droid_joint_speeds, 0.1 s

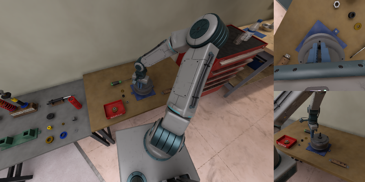R joints 42 42 52 124 -53 41 83, 470 5 140, 0 1 -100, 59 81 1, 8. Torso joints 597. Base. Head -12 55. Camera -6 135 797, 55 -12 -82, -22 -98 0

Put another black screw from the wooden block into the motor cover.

[-0.01, 0.00, -0.02, 0.01, -0.01, -0.02, 0.02, 1.00, 0.000, 0.000, 0.000, 0.00, 0.00, 0.00]
